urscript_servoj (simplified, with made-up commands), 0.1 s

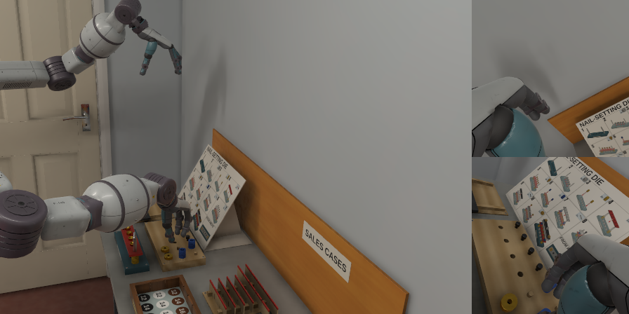R joints 56 58 -57 96 69 -45 -4, 707 -309 112, 3 2 -100, 82 57 3, 29, tips 22 33 153, 34 82 155, 9 83 154. L joints 93 29 -47 90 50 -103 41, 800 131 587, 0 0 -100, -100 0 0, 119, tips 22 14 152, 30 -130 154, 6 -130 154. Torso joints 547. Base. Camera 236 -1608 888, 44 83 -34, 89 -45 5
right: servoj([0.9690, 1.0101, -0.9996, 1.6687, 1.1996, -0.7923, -0.0638])
right: rq_move(193)
right: set_thumb([0.022, 0.033, 0.153])
right: set_index([0.034, 0.082, 0.155])
right: set_middle([0.009, 0.083, 0.154])
left: servoj([1.6237, 0.4981, -0.8146, 1.5674, 0.8673, -1.7976, 0.7132])
left: rq_move(0)
left: set_thumb([0.022, 0.014, 0.152])
left: set_index([0.030, -0.130, 0.154])
left: set_middle([0.006, -0.130, 0.154])
set_torso([0.547])
set_base([0.000, 0.000, 0.0000])

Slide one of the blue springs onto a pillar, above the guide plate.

right: servoj([0.9716, 1.0088, -0.9987, 1.6636, 1.2041, -0.7940, -0.0692])
right: rq_move(189)
right: set_index([0.034, 0.084, 0.155])
right: set_middle([0.009, 0.084, 0.155])
set_base([0.000, 0.000, -0.0001])
